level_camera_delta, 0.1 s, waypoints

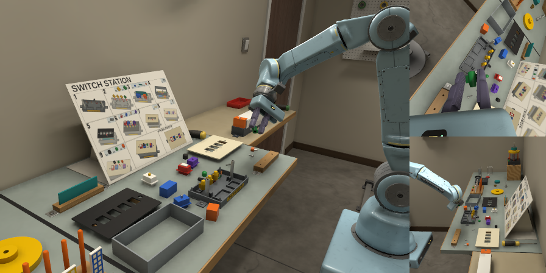R 154 261 829, -34 68 -65, -81 -56 -17, 23. Camera 437, 2 34 94, 100 -5 0

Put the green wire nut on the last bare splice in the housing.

R491492500514468520477
